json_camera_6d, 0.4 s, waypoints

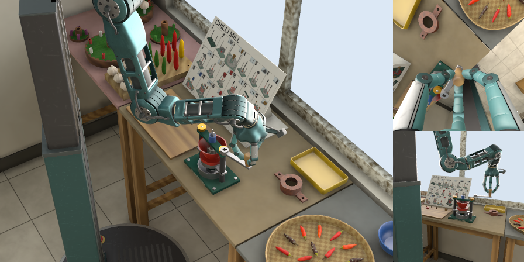R 154 77 1926, 1 74 68, -73 47 -50, 17, tips 0 -17 151, 14 8 152, -15 9 152. Base. Camera 1590, 0 -73 -68
{"arm": {"position": [0.154, 0.077, 1.926], "rotation": [0.687, 0.489, -0.537, -0.726, 0.469, -0.503], "gripper": 0.017, "thumb": [0.000, -0.017, 0.151], "index": [0.014, 0.008, 0.152], "middle": [-0.015, 0.009, 0.152]}, "base": [0.000, 0.000, 0.000]}

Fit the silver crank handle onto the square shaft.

{"arm": {"position": [0.132, -0.009, 1.969], "rotation": [0.784, 0.420, -0.456, -0.620, 0.533, -0.575], "gripper": 0.003, "thumb": [0.000, 0.007, 0.137], "index": [-0.015, -0.010, 0.129], "middle": [0.016, -0.010, 0.128]}, "base": [0.000, 0.000, 0.000]}
